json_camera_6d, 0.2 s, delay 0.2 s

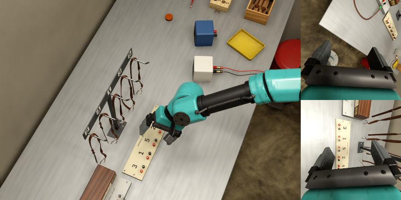R 19 113 1338, -52 62 59, -85 -34 -39, 94. L 158 512 1138, -44 5 89, -2 -100 5, 94. Camera 1439, -3 -46 -89
{"right": {"position": [0.019, 0.113, 1.338], "rotation": [0.039, 0.704, -0.709, -0.855, -0.344, -0.388], "gripper": 0.094}, "left": {"position": [0.158, 0.512, 1.138], "rotation": [-0.896, -0.001, -0.445, -0.022, -0.999, 0.047], "gripper": 0.094}}

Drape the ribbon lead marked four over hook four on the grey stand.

{"right": {"position": [0.066, 0.046, 1.357], "rotation": [0.132, 0.695, -0.707, -0.863, -0.271, -0.427], "gripper": 0.094}, "left": {"position": [0.158, 0.512, 1.138], "rotation": [-0.896, -0.001, -0.445, -0.022, -0.999, 0.047], "gripper": 0.094}}
